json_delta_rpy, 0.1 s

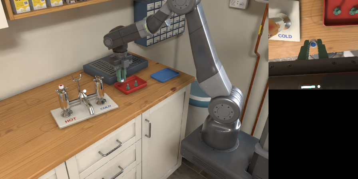R 559 114 128, 0 0 -100, -2 -100 0, 20. Camera -264 785 708, 63 -58 -52, -68 -73 -2

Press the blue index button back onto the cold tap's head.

{"arm": {"position": {"x": 6.8, "y": 14.9, "z": 15.3}, "rotation": {"roll": 0.0, "pitch": 0.0, "yaw": 1.7}, "grip": 0.00}}
